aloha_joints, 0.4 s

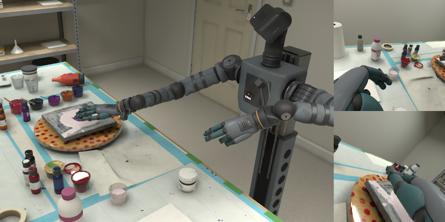R joints 55 35 -43 69 -3 -74 69, 635 -386 109, 28 -31 -91, 61 -67 42, 24, tips 60 101 76, 24 135 106, 4 143 110, -18 142 101, -41 117 91. L joints 128 72 -116 113 115 -39 45, 450 132 282, -6 -71 -71, -100 9 0, 76, tips 15 -1 125, 23 -92 126, 6 -92 126, -10 -40 66, -22 -39 60. Torso joints 691. Camera 1196 814 873, -54 -70 -46, -80 60 4
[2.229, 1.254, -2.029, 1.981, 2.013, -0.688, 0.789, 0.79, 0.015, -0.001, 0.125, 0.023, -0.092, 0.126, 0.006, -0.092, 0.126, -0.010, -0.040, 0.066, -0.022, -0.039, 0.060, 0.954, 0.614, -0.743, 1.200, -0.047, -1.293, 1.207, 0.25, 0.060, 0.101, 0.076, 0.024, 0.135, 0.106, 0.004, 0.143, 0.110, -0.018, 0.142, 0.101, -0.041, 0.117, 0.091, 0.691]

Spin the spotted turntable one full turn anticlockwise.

[2.229, 1.254, -2.029, 1.981, 2.013, -0.688, 0.789, 0.80, 0.015, -0.001, 0.125, 0.023, -0.092, 0.126, 0.006, -0.092, 0.126, -0.010, -0.040, 0.066, -0.021, -0.039, 0.060, 0.954, 0.614, -0.743, 1.200, -0.047, -1.293, 1.207, 0.00, 0.022, 0.045, 0.081, 0.017, 0.049, 0.125, 0.006, 0.044, 0.076, -0.010, 0.040, 0.069, -0.022, 0.039, 0.064, 0.691]
